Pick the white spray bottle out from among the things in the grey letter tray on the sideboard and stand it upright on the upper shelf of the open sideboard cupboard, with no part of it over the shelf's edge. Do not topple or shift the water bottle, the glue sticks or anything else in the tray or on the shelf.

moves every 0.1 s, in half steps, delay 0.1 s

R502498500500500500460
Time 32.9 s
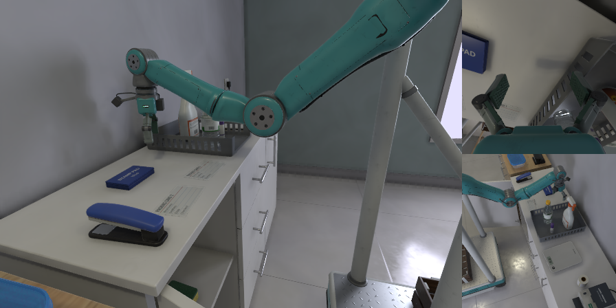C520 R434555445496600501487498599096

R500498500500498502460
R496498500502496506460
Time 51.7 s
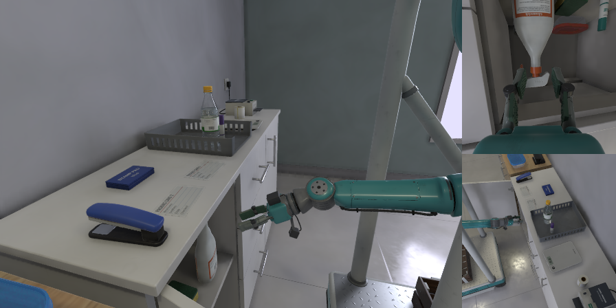C520 R506611406409540509490500400042

hold
hold
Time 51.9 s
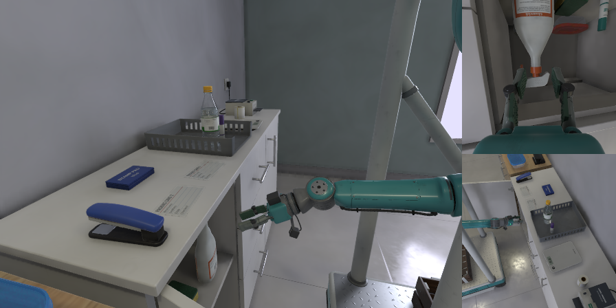C520 R506611406409540509490500400042

hold
hold
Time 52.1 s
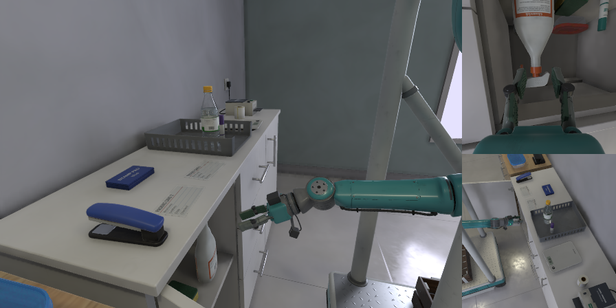C520 R506611406409540509490500400042

done
